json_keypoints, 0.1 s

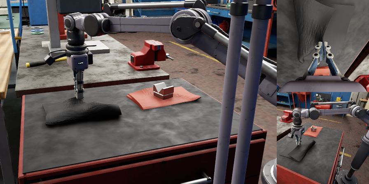R 586 359 68, 10 -1 -99, 99 11 10, 1. Camera -351 478 411, 89 -31 -34, -33 -94 0
{"arm": {"points": [574.1, 359.8, 187.3, 575.6, 357.9, 66.8, 596.8, 360.3, 69.0]}}

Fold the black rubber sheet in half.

{"arm": {"points": [591.6, 359.5, 178.6, 606.8, 357.6, 59.2, 626.3, 358.9, 63.3]}}
